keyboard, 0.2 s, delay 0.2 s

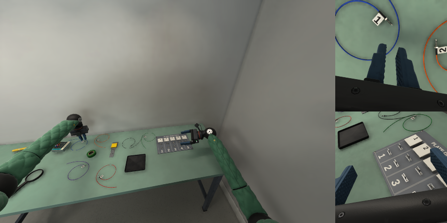R 117 629 642, -93 34 13, 14 0 99, 110. L -718 696 699, -9 99 5, 92 6 38, 16. Base. Camera 758, 0 52 86, 100 0 0

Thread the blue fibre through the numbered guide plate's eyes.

L> d1 f15 w1 k1 e2 l1
